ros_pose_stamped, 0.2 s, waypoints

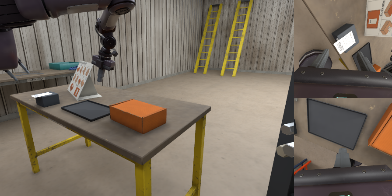R 496 -156 1013, -1 33 -94, 4 -94 -33, 0. L 475 449 1013, 34 -38 -86, 57 -65 51, 75. Base. Camera -287 -755 1181, 89 37 -28, 38 -93 -2
right_pose: {position: {x: 0.4961, y: -0.1565, z: 1.0128}, orientation: {x: -0.985, y: -0.023, z: 0.002, w: 0.170}}
right_gripper: {position: 0.0000}
left_pose: {position: {x: 0.4752, y: 0.4493, z: 1.0127}, orientation: {x: 0.902, y: 0.342, z: 0.095, w: 0.245}}
left_gripper: {position: 0.0752}
base: {forward: 0.0000, left: 0.0000, turn_left: 0.000}

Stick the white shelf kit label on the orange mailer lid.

right_pose: {position: {x: 0.4994, y: -0.1594, z: 1.0108}, orientation: {x: -0.985, y: -0.027, z: 0.003, w: 0.172}}
right_gripper: {position: 0.0001}
left_pose: {position: {x: 0.4786, y: 0.4463, z: 1.0127}, orientation: {x: 0.905, y: 0.336, z: 0.095, w: 0.242}}
base: {forward: -0.0004, left: 0.0003, turn_left: 0.002}
